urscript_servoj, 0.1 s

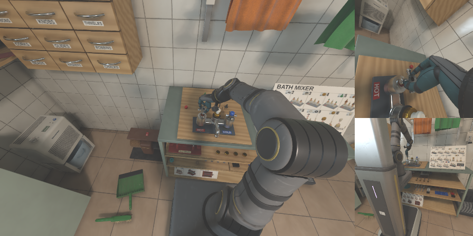R joints 20 9 19 109 36 41 -69, 489 74 912, 0 0 -100, 71 71 0, 11, tips 13 22 104, 13 54 105, 5 37 58. Torso joints 438. Base. Camera 16 166 1405, 63 6 -77, 9 -100 0
servoj([0.3423, 0.1551, 0.3393, 1.8995, 0.6244, 0.7203, -1.2007])
rq_move(220)
set_thumb([0.013, 0.022, 0.104])
set_index([0.013, 0.054, 0.105])
set_middle([0.005, 0.037, 0.058])
set_torso([0.438])
set_base([0.000, 0.000, 0.0000])

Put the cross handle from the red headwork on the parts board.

servoj([0.3297, 0.1715, 0.3232, 1.7488, 0.5499, 0.8391, -1.1062])
rq_move(255)
set_thumb([0.013, 0.031, 0.102])
set_index([0.014, 0.046, 0.103])
set_middle([0.005, 0.037, 0.056])
set_base([0.000, 0.000, 0.0003])
